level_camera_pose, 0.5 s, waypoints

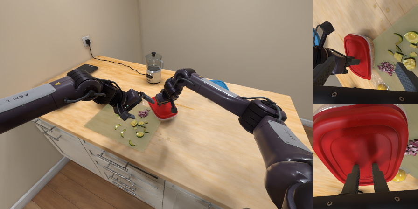R 32 522 604, -20 85 48, -92 0 -38, 22. L -66 426 452, 54 75 40, -75 63 -17, 110. Camera 596, 0 66 75, 100 0 0
R508630401480585548408500462022 L483606363554575540425563483110

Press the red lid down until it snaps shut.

R508637401481587546408501462022 L483607364554575540425563483110
